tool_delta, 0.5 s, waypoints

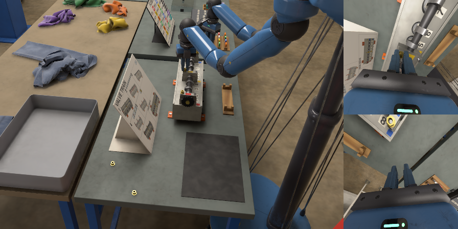R 245 849 1713, -1 100 1, -70 -2 71, 19. L 98 863 1448, 0 100 0, 99 0 10, 12. Base. Camera 1057, 2 63 78, 100 -4 0

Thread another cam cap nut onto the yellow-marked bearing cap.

R500501501 L500499501500500633495 B500500500
